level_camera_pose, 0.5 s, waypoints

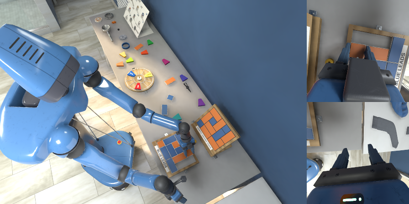R 125 1170 86, 46 87 -17, 53 -43 -73, 59. L 221 1304 365, 22 86 -47, -91 0 -42, 46. Base. Camera 2178, -2 86 51, 100 2 0
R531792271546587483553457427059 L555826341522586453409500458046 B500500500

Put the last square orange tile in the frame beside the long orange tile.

R531792272 L555829341522586454410500457035
